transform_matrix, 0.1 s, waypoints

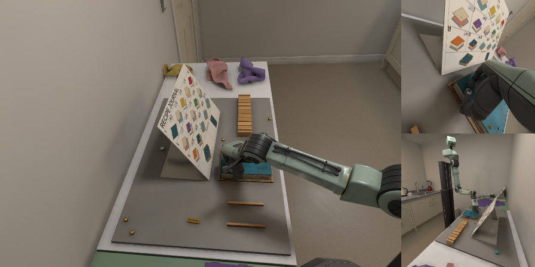R 523 -266 47, 0 -2 -100, 47 -88 2, 12, tips 22 34 129, 23 78 131, 8 52 89, -13 48 79. Base. Camera 499 372 817, 15 -73 -67, -99 -12 -8
matrix: 0.882 0.472 0.003 0.523 0.472 -0.882 -0.020 -0.266 -0.007 0.019 -1.000 0.047; gripper: 0.012; thumb: 0.022 0.034 0.129; index: 0.023 0.078 0.131; middle: 0.008 0.052 0.089; ring: -0.013 0.048 0.079
base: 0.000 0.000 0.000

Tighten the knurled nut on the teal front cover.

matrix: 0.692 0.722 0.017 0.524 0.722 -0.692 -0.023 -0.266 -0.005 0.029 -1.000 0.047; gripper: 0.013; index: 0.024 0.079 0.131
